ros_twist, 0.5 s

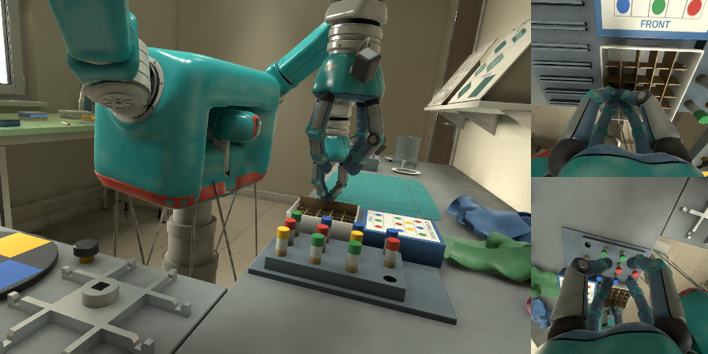R 415 -248 186, 0 0 -100, -92 39 0, 31, tips 0 -22 123, 22 0 123, 0 22 123, -22 0 123. L 350 -2 75, 5 4 -100, 81 -58 1, 0, tips 0 6 123, 6 0 122, 0 -6 122, -7 0 122. Base. Camera 508 -655 250, -42 88 -22, 89 44 8

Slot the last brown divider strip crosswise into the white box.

right_twist: {linear: {x: 0.000, y: 0.000, z: 0.000}, angular: {x: 0.00, y: 0.00, z: 0.00}}
right_gripper: {position: 0.031}
right_thumb: {thumb_x: 0.000, thumb_y: 0.000, thumb_z: 0.000}
right_index: {index_x: 0.000, index_y: 0.000, index_z: 0.000}
right_middle: {middle_x: 0.000, middle_y: 0.000, middle_z: 0.000}
right_ring: {ring_x: 0.000, ring_y: 0.000, ring_z: 0.000}
left_twist: {linear: {x: -0.001, y: 0.000, z: -0.025}, angular: {x: 0.00, y: 0.00, z: 0.00}}
left_gripper: {position: 0.000}
left_thumb: {thumb_x: 0.000, thumb_y: 0.000, thumb_z: 0.000}
left_index: {index_x: 0.000, index_y: 0.000, index_z: 0.000}
left_middle: {middle_x: 0.000, middle_y: 0.000, middle_z: 0.000}
left_ring: {ring_x: 0.000, ring_y: 0.000, ring_z: 0.000}
cmd_vel: {linear: {x: 0.000, y: 0.000}, angular: {z: 0.000}}
